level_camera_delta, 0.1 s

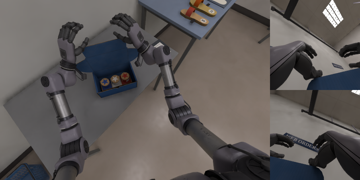R -91 389 451, -90 0 43, 2 -100 3, 47, tips 15 20 124, 24 82 125, 5 83 125, -14 83 122, -36 83 109. L -228 384 414, 46 -1 89, 5 100 -2, 53, tips 16 -14 124, 24 -82 125, 5 -82 125, -14 -83 122, -36 -83 109. Base. Camera 759, 0 93 36, 100 0 0

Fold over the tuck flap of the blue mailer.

R504515488499500500511t500488500i500500499m500500500r500500500l500500500 L505514487500500500503t500503500i500501500m500500500r500501500l500500500
